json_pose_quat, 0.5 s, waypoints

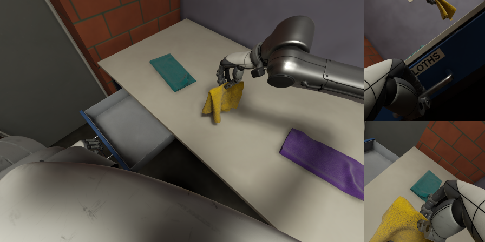R 549 28 1032, 0 -1 -100, 46 89 -1, 2, tips 18 48 131, 23 66 135, 7 65 135, -11 61 131. L 222 504 717, 48 -21 -85, -78 33 -53, 0, tips 19 -50 131, 18 -59 135, 5 -55 133, -11 -58 132. Base. Head 22 58. Camera 117 28 1431, 49 20 -85, 37 -93 0
{"right": {"position": [0.549, 0.028, 1.032], "rotation": [0.000, -0.239, -0.971, 0.004], "gripper": 0.002, "thumb": [0.018, 0.048, 0.131], "index": [0.023, 0.066, 0.135], "middle": [0.007, 0.065, 0.135], "ring": [-0.011, 0.061, 0.131]}, "left": {"position": [0.222, 0.504, 0.717], "rotation": [0.149, -0.529, 0.803, -0.232], "gripper": 0.000, "thumb": [0.019, -0.050, 0.131], "index": [0.018, -0.059, 0.135], "middle": [0.005, -0.055, 0.133], "ring": [-0.011, -0.058, 0.132]}, "base": [0.000, 0.000, 0.000], "head": [0.384, 1.011]}

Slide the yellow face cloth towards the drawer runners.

{"right": {"rotation": [0.001, -0.243, -0.970, 0.004], "gripper": 0.000, "thumb": [0.020, 0.070, 0.119], "index": [0.022, 0.048, 0.128], "middle": [0.006, 0.056, 0.131]}, "left": {"position": [0.221, 0.504, 0.719], "rotation": [0.150, -0.530, 0.802, -0.232], "thumb": [0.021, -0.073, 0.119], "index": [0.021, -0.041, 0.127], "middle": [0.005, -0.052, 0.131], "ring": [-0.011, -0.054, 0.130]}, "base": [0.000, 0.000, 0.001]}
